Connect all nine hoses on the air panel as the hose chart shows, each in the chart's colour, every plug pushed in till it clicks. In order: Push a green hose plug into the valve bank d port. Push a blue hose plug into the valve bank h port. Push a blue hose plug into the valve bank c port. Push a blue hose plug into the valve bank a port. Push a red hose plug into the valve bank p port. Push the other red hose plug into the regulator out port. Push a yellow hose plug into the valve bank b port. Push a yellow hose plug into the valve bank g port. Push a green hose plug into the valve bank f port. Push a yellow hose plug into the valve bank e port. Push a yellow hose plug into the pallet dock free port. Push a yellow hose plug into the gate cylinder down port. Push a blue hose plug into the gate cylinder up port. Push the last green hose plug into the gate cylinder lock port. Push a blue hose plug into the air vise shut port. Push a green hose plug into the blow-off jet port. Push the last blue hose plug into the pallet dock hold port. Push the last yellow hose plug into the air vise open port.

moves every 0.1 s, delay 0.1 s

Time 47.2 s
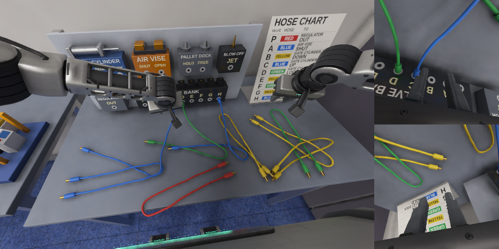C552 R580587341511587549402500522031e623525263 L470607340481586547407501462031e418530292 E493552

L458504463499477500500e475499490
L458504463499477500500
L459505463499477501500
L459505463499477501500
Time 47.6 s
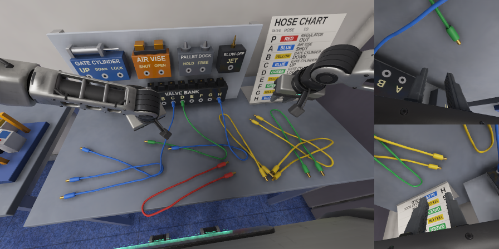C552 R580587341511586549402500522031e623525263 L452609324467586538425501434031e407531287 E493552

L459505463500477500500e475504484
L459504463500478500500e472501481
L459504463499478500500e473502479
L459505463499478500500e472503476
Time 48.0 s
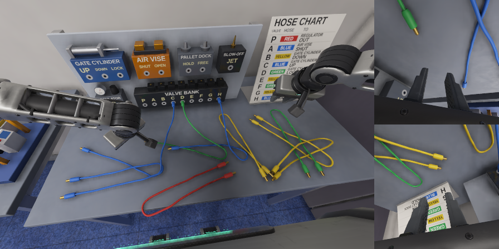C552 R580587341511586549402500522031e623525263 L437610310458587527447501415031e395532279 E493552

L459504463499478501500e473503474
L460504463499478501500e473503471
L461504464500478500500e474501468
L464504467500480500500
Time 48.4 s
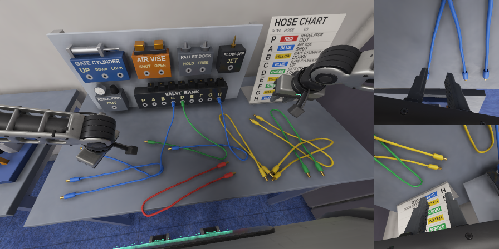C552 R580587341511586549402500522031e623525263 L418613292451587510481500402031e383533266 E493552

L470503472500483500500
L479502480500488500500
L487501488500492501500
L493500495
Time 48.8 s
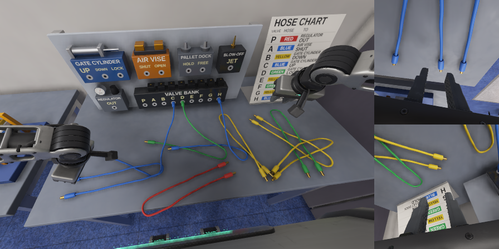C552 R580587341511586549402500522031e623525263 L408613284450587501499501400031e377534256 E493552

L498500498499499500500
L500500500
hold
L499501501
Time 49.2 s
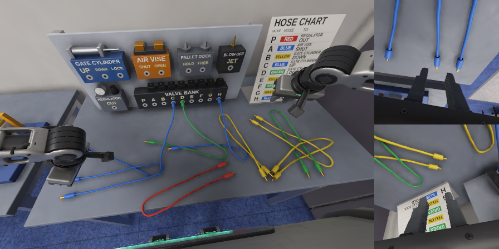C552 R580587341511586549402500522031e623525263 L407613283450587499501500400031e376534255 E493552

L494507500e498505495
L488515500500500501503e496510491
L484521500e496513489
L484523499e497514489
